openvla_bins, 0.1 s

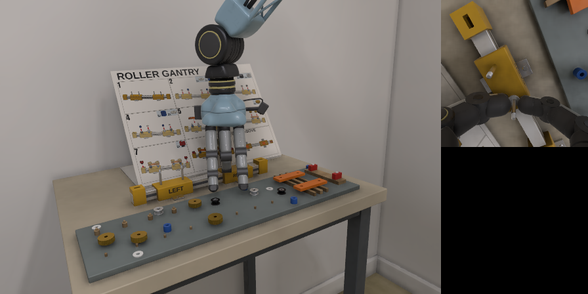R 13 50 750, 5 97 25, 2 25 -97, 7, tips 0 -17 158, 30 110 168, 0 14 160, -30 111 168. Camera 272, -5 -97 -26

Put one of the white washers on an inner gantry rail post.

128 128 128 128 128 128 15 128 127 128 128 128 128 128 129 128 128 128 128
